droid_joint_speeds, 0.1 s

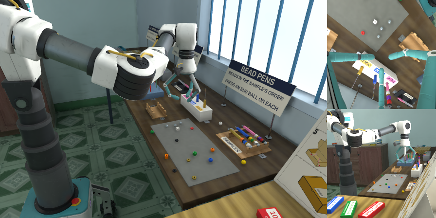R joints 68 21 -70 92 67 -100 -43, 614 -32 67, 0 0 -100, -32 95 0, 43, tips 0 -28 168, 24 14 168, -24 14 167. Torso joints 346. Base. Camera 332 -883 506, 19 87 -46, 98 -22 0

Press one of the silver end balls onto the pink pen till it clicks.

[-0.21, 0.31, -0.11, 0.23, -0.08, 0.24, 0.25, 0.75, 0.000, 0.000, 0.000, 0.000, 0.000, 0.000, 0.000, 0.000, 0.000, 0.005, 0.000, 0.000, 0.00]
